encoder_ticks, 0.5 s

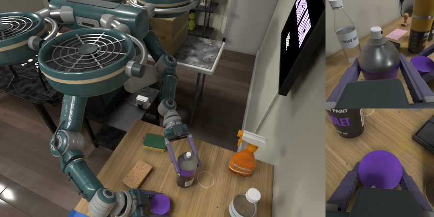R joints 12 55 2 65 94 -68 -69, 399 -396 23, 56 44 -70, 62 -79 0, 63. L joints 61 -21 -88 50 -6 -25 72, 440 -277 127, 63 -73 -27, -75 -66 0, 65. Torso joints 610. Camera 490 -602 736, -27 63 -72, 92 39 0
2184,2678,2070,2787,3123,1277,1267,63,2747,1810,1052,2620,1984,1769,2866,65,610

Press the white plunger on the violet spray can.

2189,2677,2065,2784,3119,1276,1269,80,2746,1809,1054,2619,1981,1770,2867,55,610
